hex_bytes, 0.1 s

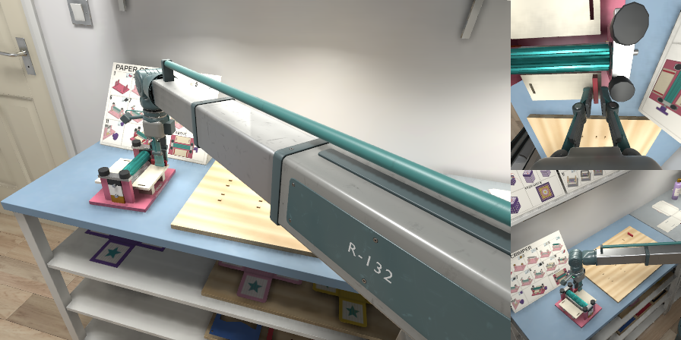R -257 456 789, 0 100 -1, 16 1 99, 16. Base. Camera 529, 3 52 85, 100 -5 0

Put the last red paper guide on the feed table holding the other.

8007FF78D800800800C48800800800
